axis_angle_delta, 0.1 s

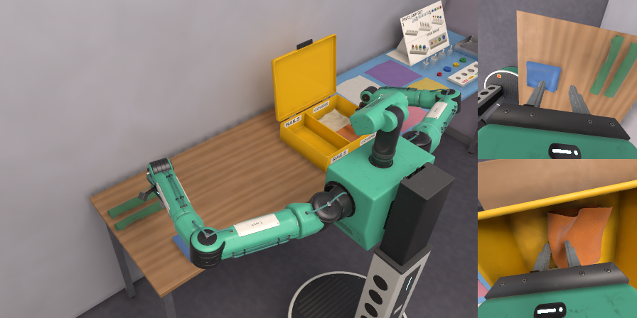R 525 -539 42, 0 12 -99, 1 99 12, 30. L 534 578 216, 1 0 -100, 100 -1 1, 49. Base. Camera -554 1061 1519, 59 -45 -67, -62 -79 -1

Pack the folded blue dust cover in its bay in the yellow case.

right position: 0.0 -0.8 0.1; rotation: -0.99 -0.15 0.00 1.5
left position: 0.0 0.0 0.0; rotation: -1.00 -0.03 0.04 0.1
